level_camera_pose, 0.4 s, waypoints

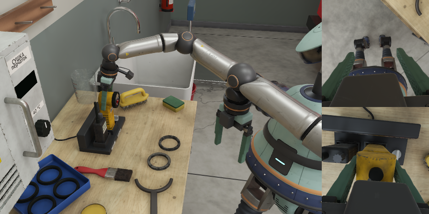R -226 705 1055, -18 98 3, 17 0 98, 60. L 189 585 643, 0 100 0, -58 0 82, 80. Camera 868, 0 57 82, 100 0 0
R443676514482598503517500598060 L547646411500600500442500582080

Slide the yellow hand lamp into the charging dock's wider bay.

R444678514482598502517501598049
